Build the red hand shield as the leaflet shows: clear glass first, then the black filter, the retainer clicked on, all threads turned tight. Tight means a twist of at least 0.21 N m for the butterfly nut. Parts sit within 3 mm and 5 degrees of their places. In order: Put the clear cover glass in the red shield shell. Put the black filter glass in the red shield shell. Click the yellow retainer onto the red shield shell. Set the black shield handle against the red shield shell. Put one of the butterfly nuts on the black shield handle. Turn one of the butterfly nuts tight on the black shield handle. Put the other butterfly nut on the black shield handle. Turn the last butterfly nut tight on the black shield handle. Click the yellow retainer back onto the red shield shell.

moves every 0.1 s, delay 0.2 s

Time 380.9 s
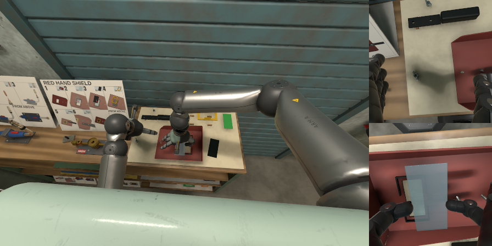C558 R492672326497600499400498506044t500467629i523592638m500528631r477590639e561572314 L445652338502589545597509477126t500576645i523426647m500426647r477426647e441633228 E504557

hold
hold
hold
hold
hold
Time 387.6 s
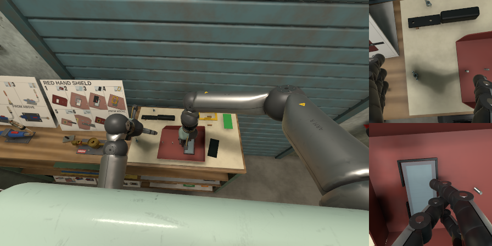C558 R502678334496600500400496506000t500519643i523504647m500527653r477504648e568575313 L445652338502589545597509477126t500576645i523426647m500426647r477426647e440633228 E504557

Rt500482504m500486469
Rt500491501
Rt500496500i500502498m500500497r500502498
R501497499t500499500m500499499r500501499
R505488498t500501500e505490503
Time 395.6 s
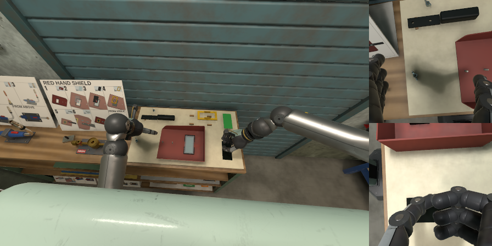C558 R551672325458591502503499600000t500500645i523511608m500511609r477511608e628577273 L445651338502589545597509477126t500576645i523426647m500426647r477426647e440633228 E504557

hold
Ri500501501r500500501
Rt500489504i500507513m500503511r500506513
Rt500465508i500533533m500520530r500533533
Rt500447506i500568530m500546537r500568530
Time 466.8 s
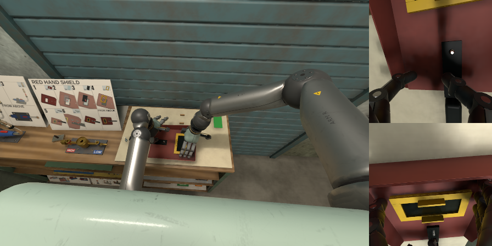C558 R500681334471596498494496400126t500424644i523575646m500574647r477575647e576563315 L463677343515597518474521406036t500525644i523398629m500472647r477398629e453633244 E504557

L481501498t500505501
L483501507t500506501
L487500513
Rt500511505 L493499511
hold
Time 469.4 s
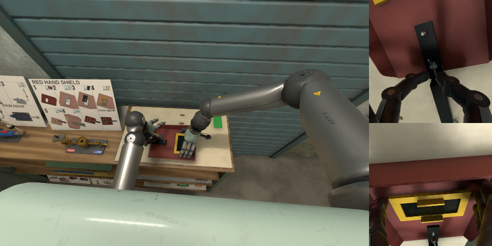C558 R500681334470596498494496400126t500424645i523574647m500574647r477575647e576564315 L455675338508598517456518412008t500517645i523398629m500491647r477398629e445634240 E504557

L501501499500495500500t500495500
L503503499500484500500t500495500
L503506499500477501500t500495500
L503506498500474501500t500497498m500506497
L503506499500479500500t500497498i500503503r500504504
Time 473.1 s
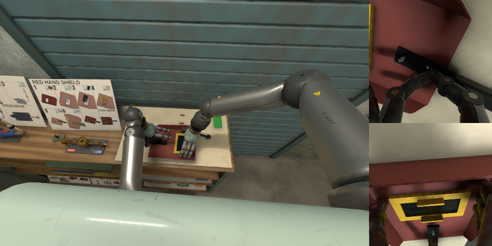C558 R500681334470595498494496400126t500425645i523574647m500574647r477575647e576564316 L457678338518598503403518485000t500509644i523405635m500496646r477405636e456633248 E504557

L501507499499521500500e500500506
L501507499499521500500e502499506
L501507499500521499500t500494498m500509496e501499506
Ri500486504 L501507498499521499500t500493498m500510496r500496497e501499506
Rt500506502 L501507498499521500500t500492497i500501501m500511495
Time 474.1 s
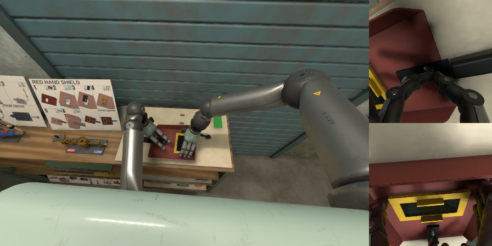C558 R500681334470596498494496400126t500425645i523573647m500574647r477575647e576564316 L457678338515598490417518553000t500510644i523407636m500496646r477403634e456632255 E504557

L501507498499517500500t500487494i500502502m500520490r500504503
L501507498500512500500i500502502m500521489r500503502
L501507498500509500500t500486494m500522489r500503502
Rt500505502 L501507497499508500500t500485493i500503502m500523487r500503502
L501507498499509500500t500484493m500524487r500504502
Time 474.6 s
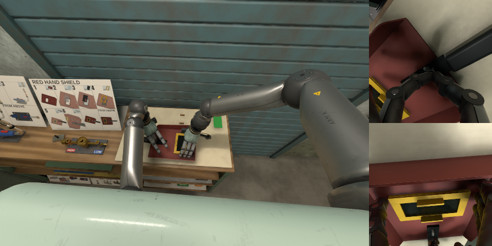C558 R500681334470596498494496400126t500425645i523573647m500574647r477575647e576564316 L457678338511598486436518575000t500509644i523409638m500496646r477406636e456631258 E504557

L501507498499509500500m500525486r500504502
Ri500488504 L501507497499509500500t500483492i500502501m500527485r500504502
L501507497500508500500t500482491i500502501m500528483
L501507497500509500500
L501507497499509500500t500481490i500502501m500530481r500502502
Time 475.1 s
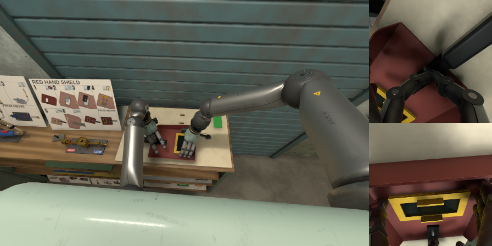C558 R500681334470596498494496400126t500425645i523573647m500574647r477575647e576564316 L457678338510598484445519582000t500509644i523412640m500496646r477412639e456631259 E504557

L500500500500497500500
Lt500480489i500503501m500532479r500503502
hold
Lt500479488i500503501m500534477
Lt500478488i500502501m500534476r500502501
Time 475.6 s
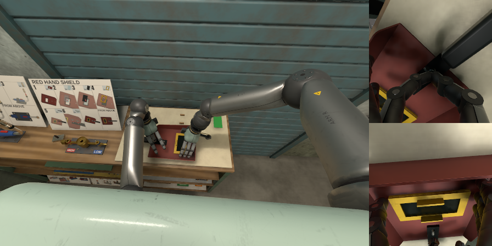C558 R500681334471596498494496400126t500425645i523573647m500574647r477575647e576563315 L457678338510598484446518582000t500508644i523415641m500497646r477414642e456631258 E504557

Rt500504502i500489504 L500500500500497500500t500481490i500499500m500531479r500500499
L500498500500489500500t500489495i500491495m500518489r500492495
L500496500500488500500t500499500i500486491m500500498r500485490
Rt500504501i500489503 L500493500t500504501i500487491m500493500r500484489
L500490499t500503501i500490493m500495500r500488491
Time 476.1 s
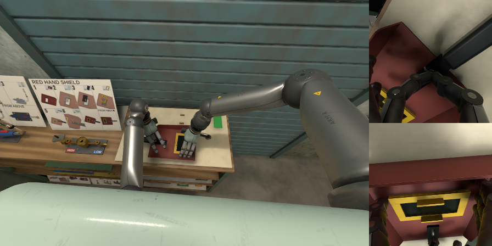C558 R500681334471596498494496400126t500425645i523573647m500574647r477575647e576563315 L457677338511598485440518578000t500508644i523415641m500496646r477415641e456631258 E504557

L500488500500500500500t500506501i500494495m500494501e498500502
L500490500i500495496m500495500
hold
Ri500489504
Rt500504502
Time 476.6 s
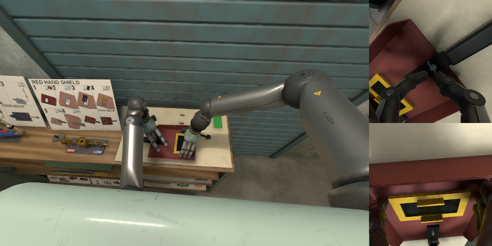C558 R500681334470596498494496400126t500425645i523574646m500574647r477575647e576563315 L457672338512598486436518575007t500513645i523400631m500489647r477398630e456631258 E504557

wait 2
Ri500490504
hold
L499501500
Rt500503501i500490503
L500500500
hold
L499499500500499500500t500502500m500499501
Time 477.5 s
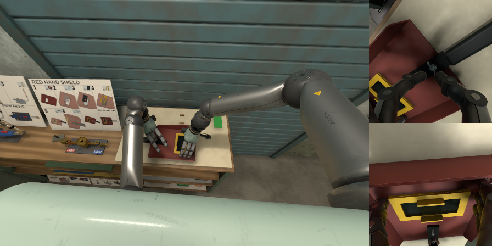C558 R500681334470596498494496400126t500425645i523574647m500574647r477575647e576563315 L457673338512598486436518575010t500515645i523398629m500487646r477398630e456631258 E504557

L493494501501497501500
L486490501502493502500m500499500
L481492501504486503500
L481498501506479504500
Ri500491503 L481500501507476504500
L481501501508475503500
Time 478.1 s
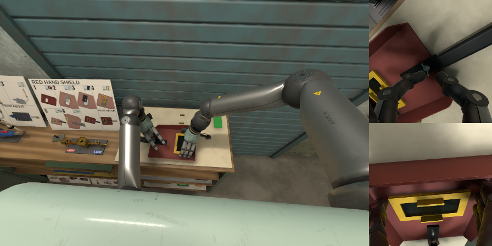C558 R500681334470596498494496400126t500425645i523574647m500574647r477575647e576563315 L452670338510599490428514568013t500516645i523398629m500486647r477398630e454631257 E504557

L481501501508475502500
Rt500503502 L481501501508475501500
L481502501509475501500
L481502501508476500500
Rt500502501 L480501502502476498500
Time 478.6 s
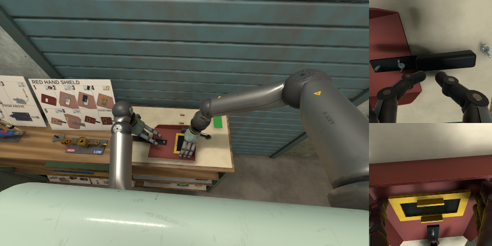C558 R500681334470596498494496400126t500425645i523574647m500574647r477575647e576563315 L441670340506600508404503529013t500516645i523398629m500486647r477398630e448633248 E504557

L480501503496475496500
L480501504493475495500
Ri500492503 L480501503492475495500
Rt500502500 L480501503491476496500
L479501503491476497500
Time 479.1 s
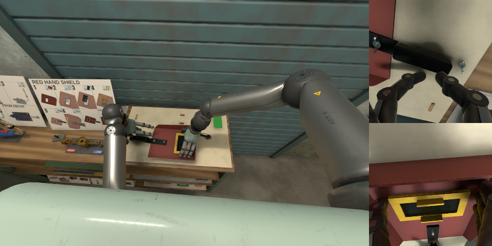C558 R500681334470596498494496400126t500425645i523573647m500574647r477575647e576563315 L431671341505599511402507482013t500516645i523398629m500486647r477398630e444634249 E504557

L479501503491475497500
L480502502492476498500
Ri500492503 L483506502494484499500
L485508502497492500500
L492506501499497500500
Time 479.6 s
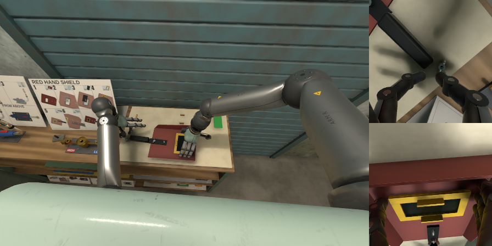C558 R500681334471596498494496400126t500424645i523574647m500574647r477575647e576563315 L420672343510600498421506440013t500516645i523398629m500486647r477398630e438632259 E504557

hold
hold
hold
hold
L500509499504509503500
L501518498508517506500
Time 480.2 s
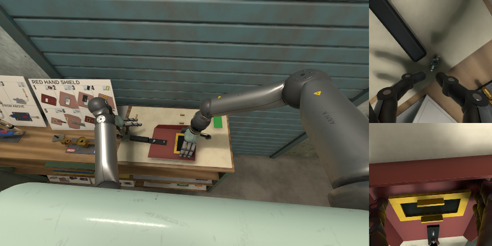C558 R500681334471596498494496400126t500424645i523574647m500574647r477575647e576563315 L416675343510599496426505433013t500516645i523398629m500486647r477398630e437631261 E504557

L502519498507513505500
L501515499
L500509500
Rt500502502
hold
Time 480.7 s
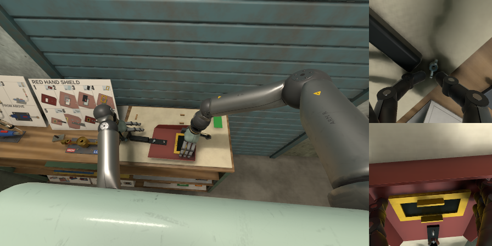C558 R500681334471596498494496400126t500424645i523574647m500574647r477575647e576563315 L416682343504600503415505447013t500516645i523398629m500486646r477398630e439633256 E504557

hold
Rt500502501 L501503500
L501504500
Rt500502500i500493502
hold
hold
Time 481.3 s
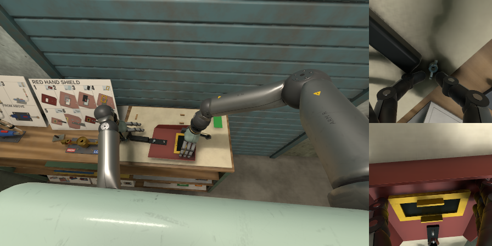C558 R500681334470595497494496400126t500424646i523573647m500574647r477575647e576564316 L415682343504600503416505447013t500516645i523398629m500485647r477398630e438633256 E504557

R501507498 Lt500497500m500503500
Ri500493503 Lt500496500m500505500
hold
R501508498 L501504500t500495500m500505500
Lm500505500
Rt500503501 Lt500495500m500505500
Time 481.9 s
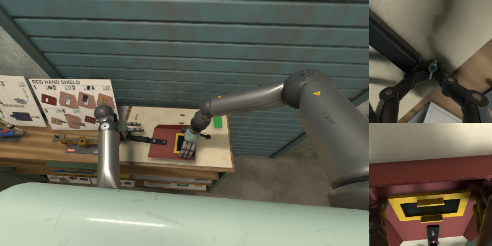C558 R500681334470596498494496400126t500424645i523574647m500574647r477575647e576564316 L415682343503600503416504447009t500515645i523398629m500489647r477398630e438633256 E504557

Lt500495500m500505500
Lt500494500
hold
Lt500496498m500505498
Lt500491496i500503503m500512494r500504503
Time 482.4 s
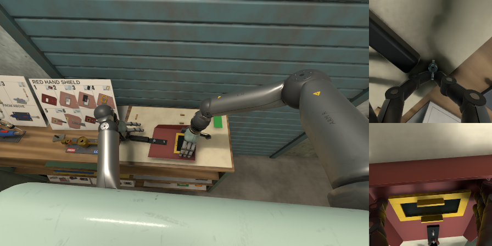C558 R500681334471596498494496400126t500424645i523574647m500574647r477575647e576564316 L415682343503600503416504447002t500514646i523398629m500494647r477398630e438633257 E504557

Lt500487494i500506505m500518490r500506505
Rt500503502 Lt500486493i500506505m500518490r500506505
L503499500t500486494i500506505m500517491r500506505
L503489500i500506505r500506505
L507479499500498499500i500507505r500507505
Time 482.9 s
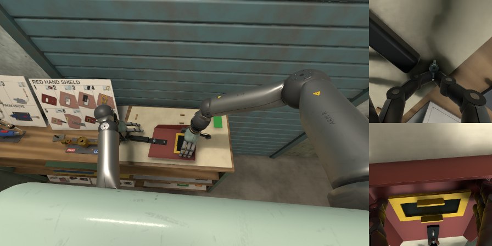C558 R500681334471596498494496400126t500424645i523574647m500574647r477575647e576564316 L415682343503600503416504447000t500513645i523402633m500497646r477403634e438633256 E504557

L516474497500493500500i500507505r500507504
R502507497 L527479494500486500500
L534488492500479500500i500505503r500506503e491501491
L538495491499475500500r500507504e490500491
Rt500503501 L539498491499473500500e491500493
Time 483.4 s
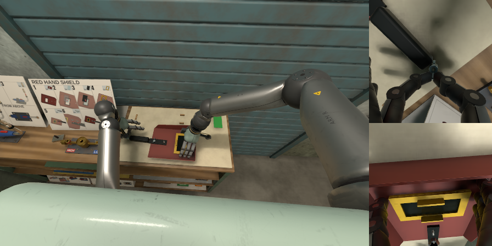C558 R500681334471596498494496400126t500425645i523574647m500574647r477575647e576563315 L422673342503600503422505438000t500512645i523411640m500497646r477413640e437633254 E504557

R501507498 L540499492500472500500i500503501r500506503
L539500492500473500500
Rt500503501 L539500492500473499500i500503502
L540499492500472499500i500505502r500502501
L538499492501473500500
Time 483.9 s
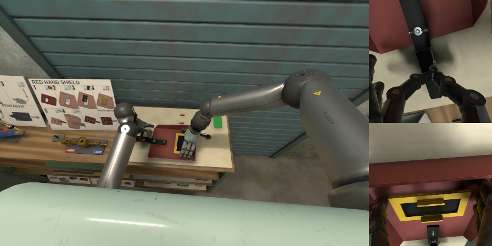C558 R500681334471596498494496400126t500424645i523574647m500574647r477575647e576563315 L443672338501600504460504408000t500512645i523417643m500497646r477421645e431633250 E504557

Rt500503501 L537501492501474500500i500502501r500501500
L531504494500480499500i500501501
L523507495500490499500
Rt500503501 L514507497
hold
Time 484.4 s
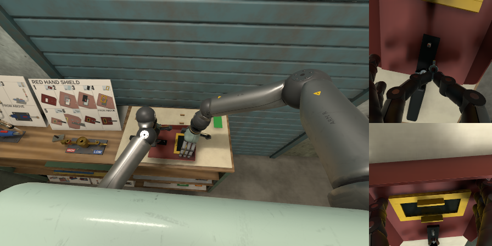C558 R500681334471596498494496400126t500424645i523574647m500574647r477575647e576563315 L463672333499600504506505400000t500512645i523421645m500497646r477423645e428632253 E504557

L501501499500500499500i500499499
hold
hold
L503500505i500501500
L505501509499500499500
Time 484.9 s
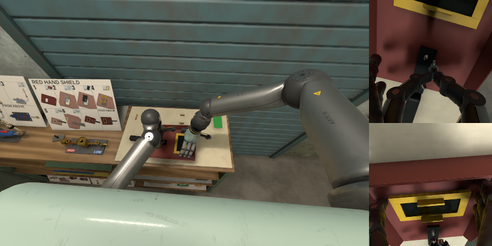C558 R500681334471596498494496400126t500424645i523574647m500574647r477575647e576563315 L466674333500600505509505401000t500512645i523421645m500497646r477423645e430632253 E504557

L505502509
R501508497 L504503506
L502503503
R501507497 L500503501
L499503500
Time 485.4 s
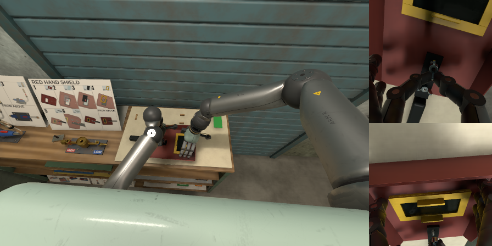C558 R500681334470596498494496400126t500424645i523574647m500574647r477575647e576563315 L468676336501600503509503400000t500512645i523423645m500497646r477423645e433632255 E504557

L499503500
L499502499
Rt500503502 L499502499
L500502500
Rt500504502
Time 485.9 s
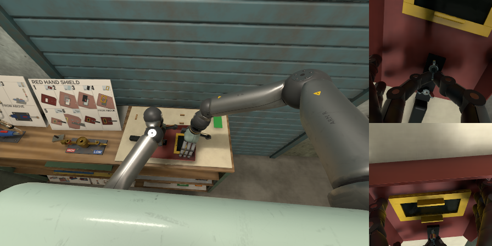C558 R500681334471596498494496400126t500424645i523574647m500574647r477575647e576563315 L468677336501600504509504400000t500512645i523423645m500497646r477423645e434632255 E504557

hold
Ri500493502 L500500499
hold
hold
L500501500
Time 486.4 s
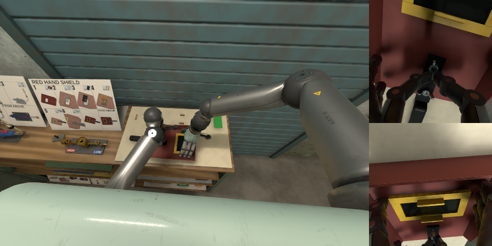C558 R500681334470596498494496400126t500424645i523574647m500574647r477575647e576563315 L468678337501600504509504400000t500512645i523423645m500497646r477423645e434633255 E504557

L500502500
L501502499
L501501499501500500500t500490496m500513493
L500500499505500498500t500497499m500505498
Ri500492503 L500499499510501496500t500501500m500499500
